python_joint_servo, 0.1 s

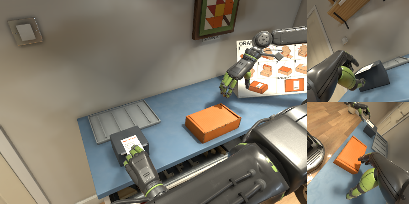R joints 94 43 -102 95 116 -57 -49, 466 -119 141, 0 -8 -100, -1 100 -8, 96, tips 15 -12 123, 21 106 124, 4 106 126, -13 107 122, -28 104 102. L joints 8 83 -75 116 -78 -79 152, 378 395 81, 86 0 -50, -50 -16 -85, 26, tips 15 -18 125, 15 -75 126, 6 -44 74, -10 -40 66, -22 -39 60. Torso joints 383. Base. Camera -57 514 620, 75 -33 -58, -42 -91 -4
right.servo_j([1.638, 0.751, -1.782, 1.654, 2.028, -0.988, -0.851])
right.gripper.move(0.096)
right.move_thumb(0.015, -0.012, 0.123)
right.move_index(0.021, 0.106, 0.124)
right.move_middle(0.004, 0.106, 0.126)
right.move_ring(-0.013, 0.107, 0.122)
right.move_little(-0.028, 0.104, 0.102)
left.servo_j([0.138, 1.452, -1.315, 2.027, -1.357, -1.379, 2.659])
left.gripper.move(0.026)
left.move_thumb(0.015, -0.018, 0.125)
left.move_index(0.015, -0.075, 0.126)
left.move_middle(0.006, -0.044, 0.074)
left.move_ring(-0.010, -0.040, 0.066)
left.move_little(-0.022, -0.039, 0.060)
torso.move(0.383)
base.move(0.000, 0.000, 0.000)

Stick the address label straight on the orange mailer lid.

right.move_index(0.021, 0.106, 0.125)
left.servo_j([0.158, 1.439, -1.296, 2.012, -1.335, -1.342, 2.648])
left.move_middle(0.006, -0.044, 0.075)
left.move_ring(-0.010, -0.041, 0.066)
left.move_little(-0.021, -0.039, 0.060)
